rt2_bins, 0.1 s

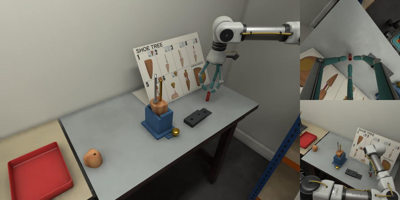R 512 -429 75, 0 0 -100, -22 98 0, 26, tips 0 -20 199, 17 9 200, -16 10 200. Base. Camera 112 298 577, 61 -52 -59, -65 -76 -1

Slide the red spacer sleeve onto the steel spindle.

0 128 128 122 128 128 128 218 128 128 128 128 128 128 128 128 128 128 128 128
